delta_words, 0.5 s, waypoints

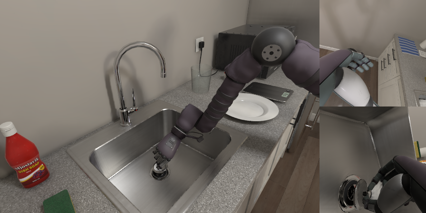R -36 612 578, -47 86 19, -40 -2 -92, 6, tips 16 26 139, 16 56 141, 7 38 66, -9 37 57, -23 35 52. L 430 55 -92, -55 61 57, 46 -36 82, 114, tips 15 24 137, 21 -109 141, 4 -109 141, -13 -110 136, -28 -111 118. Camera 1406, -3 50 87, 100 6 0

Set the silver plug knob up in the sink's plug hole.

R right 1 down 30 tipaway 0 close 6t501510498i501490496m500499500r500499500l500500500 L right 0 tipaway 0
